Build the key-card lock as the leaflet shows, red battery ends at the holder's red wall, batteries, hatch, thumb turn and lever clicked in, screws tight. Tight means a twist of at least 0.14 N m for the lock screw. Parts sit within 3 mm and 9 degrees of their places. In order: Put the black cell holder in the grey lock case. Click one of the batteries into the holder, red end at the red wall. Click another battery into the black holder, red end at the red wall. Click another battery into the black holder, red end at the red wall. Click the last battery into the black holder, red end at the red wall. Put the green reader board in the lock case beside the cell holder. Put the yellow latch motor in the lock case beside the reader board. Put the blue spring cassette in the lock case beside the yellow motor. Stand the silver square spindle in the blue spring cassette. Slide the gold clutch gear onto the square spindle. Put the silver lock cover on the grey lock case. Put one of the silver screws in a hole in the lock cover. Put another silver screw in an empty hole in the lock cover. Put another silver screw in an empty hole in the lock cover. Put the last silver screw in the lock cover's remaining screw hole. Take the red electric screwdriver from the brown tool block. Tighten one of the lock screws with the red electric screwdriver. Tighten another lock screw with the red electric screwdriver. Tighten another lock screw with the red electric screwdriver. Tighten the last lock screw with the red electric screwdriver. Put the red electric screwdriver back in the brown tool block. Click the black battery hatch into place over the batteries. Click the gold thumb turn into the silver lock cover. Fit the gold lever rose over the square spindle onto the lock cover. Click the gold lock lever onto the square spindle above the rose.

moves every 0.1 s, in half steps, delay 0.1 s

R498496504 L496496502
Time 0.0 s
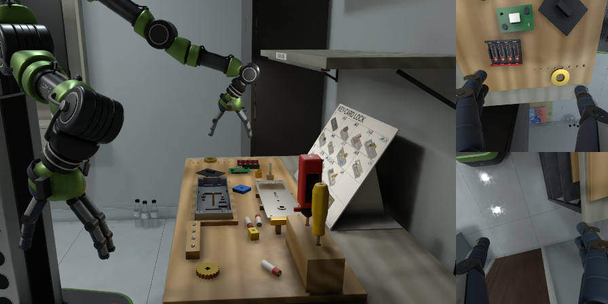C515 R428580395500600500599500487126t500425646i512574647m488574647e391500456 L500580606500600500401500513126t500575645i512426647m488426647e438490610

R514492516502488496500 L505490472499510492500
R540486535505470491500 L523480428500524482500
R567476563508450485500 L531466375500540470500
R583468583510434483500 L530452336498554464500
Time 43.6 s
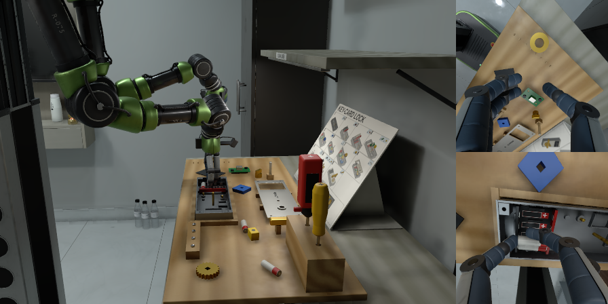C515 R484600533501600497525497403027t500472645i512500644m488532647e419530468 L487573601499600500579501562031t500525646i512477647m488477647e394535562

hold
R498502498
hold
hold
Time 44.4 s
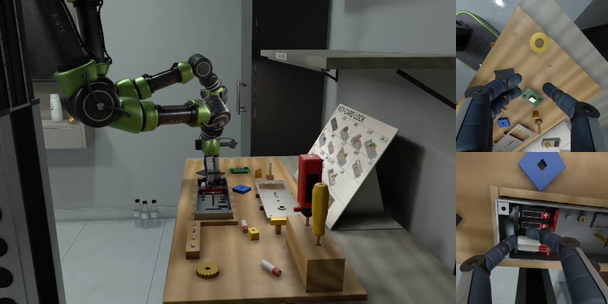C515 R484601533501600496526496403028t500471645i512500644m488533647e420530468 L487572601499600500579501562031t500525646i512477647m488477647e394535562

R498500498t500496500i500505501m500504500
R498500498500500500500t500492500i500514502m500509500
Rt500490500i500524502m500511500
Rt500493500i500528502m500506500
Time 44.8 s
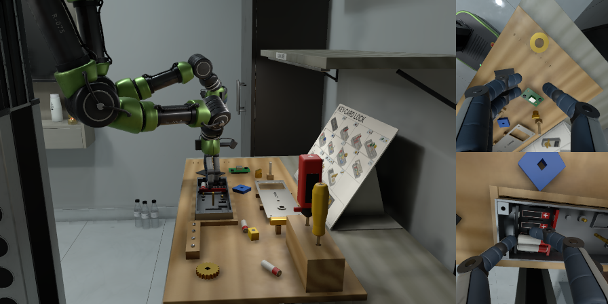C515 R484601533500600496526496403040t500466645i512508645m488538647e420530468 L487573601499600500579501562031t500525646i512477647m488477647e394535562

Rt500499500m500499500
Rt500503500i500513501m500495500
R498496500t500504500m500493500
R498492500m500494500
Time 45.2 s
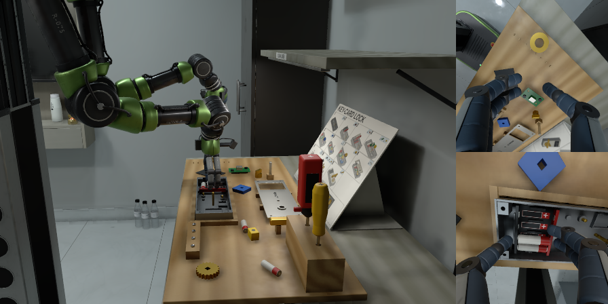C515 R484601533500600496526496403056t500463645i512531646m488539647e420530468 L487572601499600500579501562031t500525646i512477647m488477647e394535562

R498484498i500503500
R498478498
R498474498i500501500
R498474498
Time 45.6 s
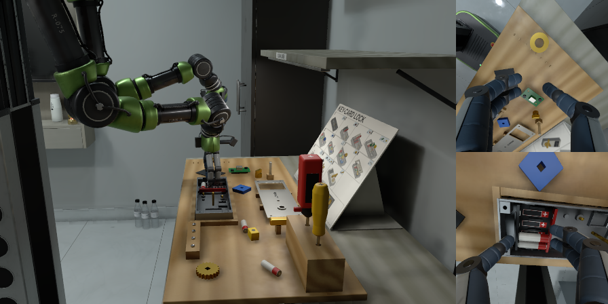C515 R484599533500600496526496403053t500465645i512534647m488535647e419531468 L487573601499600500579501562031t500525646i512477647m488477647e394535562

R498478498
hold
hold
hold
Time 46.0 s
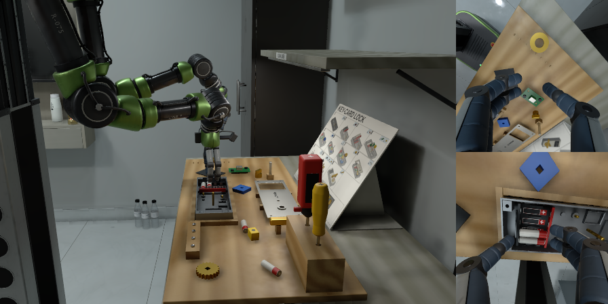C515 R484596533500600496526496403053t500465645i512534647m488535647e419531467 L487572601499600500579501562031t500525646i512477647m488477647e394535562

R496498500503482506500t500504500i500496500m500496500
R494496499507464511500t500512500i500488500m500488500
R492496499510444515500i500488500m500488500
R490498499514434518500t500512500i500488500m500488500
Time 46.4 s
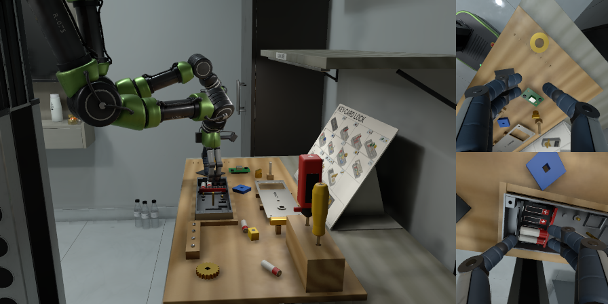C515 R484595533497600498537500407041t500471645i512529647m488529647e421530468 L487572601499600500579501562031t500525646i512477647m488477647e394535562

R488500499518428520500t500501500i500499500m500498500
R488500499520426521500t500505499i500496499m500496499
R488500499522428519500t500504500i500495500m500495500
R488500499522434515500t500504499i500496499m500496499
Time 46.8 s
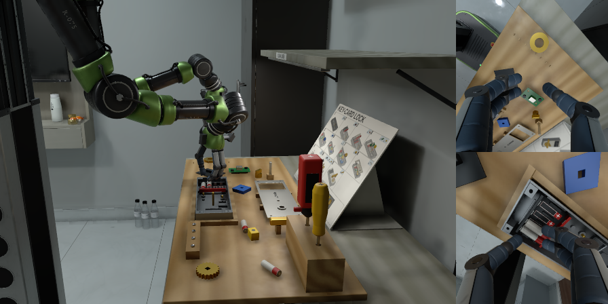C515 R482596534485599505572514432027t500478645i512522646m488522646e430526472 L487573601499600500579501562031t500525646i512477647m488477647e394535562

R490502497521444513500t500501500i500498500m500498500
R492502499517456510500t500501500i500499500m500499500
R494502497511472507500t500505499i500496499m500496499
R496500498506486503500t500500501i500500501m500499500
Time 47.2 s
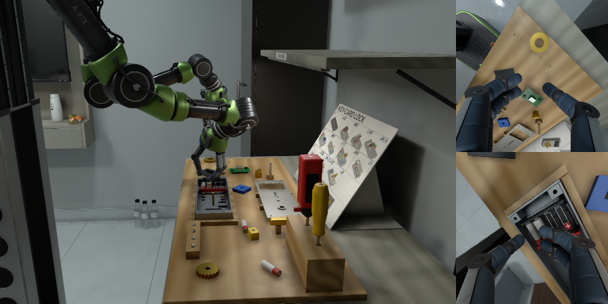C515 R480596534475596510588527461020t500481645i512518646m488518646e439521477 L487572601499600500579501562031t500525646i512477647m488477647e394535562

Rt500504499i500497499m500496499
R496498498t500499500i500500501m500500501
Rt500504499i500496499m500497500
Rt500500501i500499500m500501500
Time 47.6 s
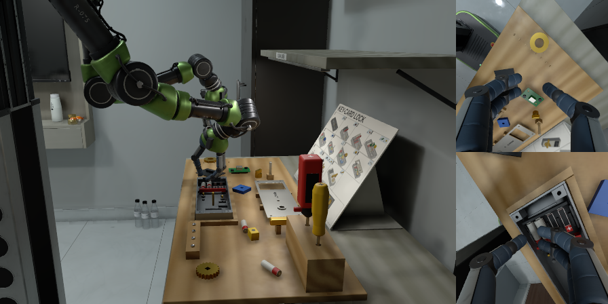C515 R480596534474596510589528464015t500484644i512516646m488516646e440520478 L487572601499600500579501562031t500525646i512477647m488477647e394535562

R498500500t500498501i500501500m500501500
R498508498
R498518498
R498524496
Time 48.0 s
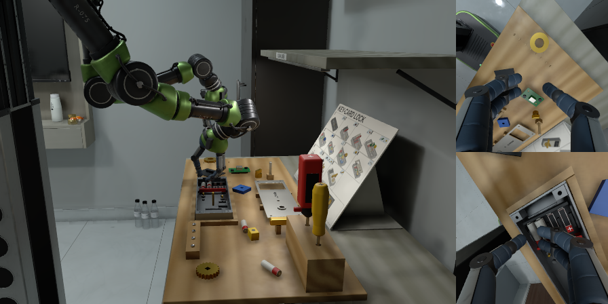C515 R480597534474596510589528464017t500482645i512516646m488516646e440520478 L487573601499600500579501562031t500525646i512477647m488477647e394535562

R499524494
R499522494
R497524492i500504502m500504502
R497524494i500507503m500507503
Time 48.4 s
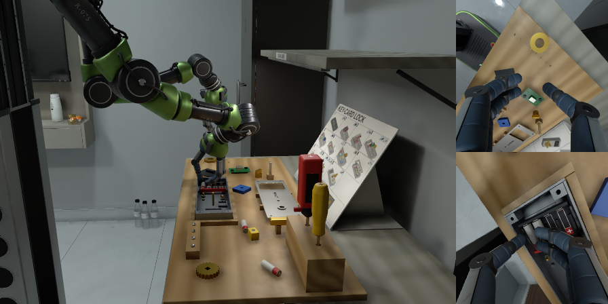C515 R480600533475596510589527464012t500482645i512511644m488511644e442518479 L487572601499600500579501562031t500525646i512477647m488477647e394535562

R499520494i500508504m500508504
R497518494i500510505m500511504
Ri500512506m500513505
Ri500514507m500516506
